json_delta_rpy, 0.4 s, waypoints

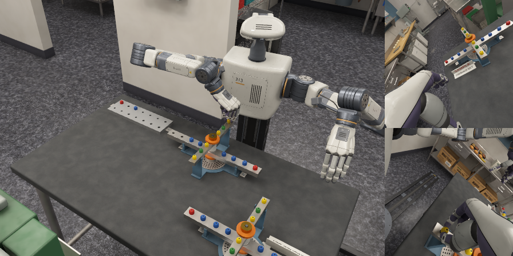R 354 -10 134, 1 1 -100, 8 100 1, 4, tips 16 32 124, 17 57 126, 7 45 64, -10 42 57, -22 41 52. L 557 383 212, 0 0 -100, -100 0 0, 96, tips 15 12 123, 21 -106 124, 4 -106 125, -13 -107 122, -28 -104 102. Base. Camera 1465 308 971, -73 -32 -61, -41 91 2

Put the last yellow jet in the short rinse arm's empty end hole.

{"right": {"position": {"x": -0.1, "y": -0.4, "z": -8.1}, "grip": 0.00, "thumb": {"thumb_x": 1.2, "thumb_y": 7.1, "thumb_z": -1.9}, "index": {"index_x": 1.0, "index_y": -7.9, "index_z": -2.3}, "middle": {"middle_x": 0.0, "middle_y": 0.0, "middle_z": 0.1}, "ring": {"ring_x": -0.1, "ring_y": -0.6, "ring_z": 0.1}, "little": {"little_x": 0.3, "little_y": 0.0, "little_z": 0.0}}, "left": {"position": {"x": 0.1, "y": -0.2, "z": 0.1}}}
